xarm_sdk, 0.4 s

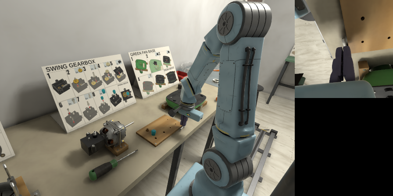R 306 -162 38, -1 0 -100, 100 2 -1, 1. Base. Camera 16 458 509, 57 -67 -47, -73 -68 7
arm.set_servo_cartesian([306.3, -162.1, 37.6, -179.7, -0.3, 91.3])
arm.set_gripper_position(17)
base.move(0.0, 0.0, 0.0)

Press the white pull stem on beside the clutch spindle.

arm.set_servo_cartesian([307.3, -162.0, 34.6, -179.6, -0.3, 91.4])
arm.set_gripper_position(0)
base.move(0.1, 0.1, 0.0)
